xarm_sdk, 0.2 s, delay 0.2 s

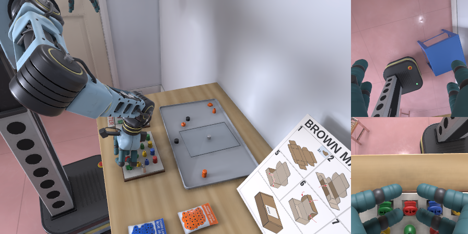R 182 -370 19, -34 6 -94, 15 99 0, 16, tips 19 -16 109, 19 16 109, -19 16 109, -19 -16 109. L 276 478 247, 0 0 -100, 93 -38 0, 112, tips 19 66 131, 19 -66 131, -19 -66 131, -19 66 131. Base. Camera 99 -921 660, 34 68 -65, 90 -45 1
right.set_servo_cartesian([181.8, -370.5, 19.2, 179.8, -20.1, 171.3])
right.set_gripper_position(121)
right.move_thumb(18.6, -15.9, 109.0)
right.move_index(18.6, 16.1, 109.2)
right.move_middle(-18.6, 15.9, 109.2)
right.move_ring(-18.6, -15.9, 109.4)
left.set_servo_cartesian([276.3, 477.9, 246.9, -179.8, -0.1, 67.7])
left.set_gripper_position(850)
left.move_thumb(18.5, 66.1, 131.0)
left.move_index(18.6, -66.1, 131.1)
left.move_middle(-18.6, -66.1, 131.1)
left.move_ring(-18.6, 66.1, 131.0)
base.move(0.0, 0.0, 0.0)

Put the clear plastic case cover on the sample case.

right.set_servo_cartesian([181.8, -369.6, 84.1, 179.8, -20.1, 171.2])
right.set_gripper_position(119)
right.move_thumb(18.6, -15.3, 109.2)
right.move_index(18.6, 16.2, 109.1)
right.move_middle(-18.6, 16.5, 109.1)
right.move_ring(-18.6, -16.0, 109.3)
base.move(-0.2, -0.1, 0.0)
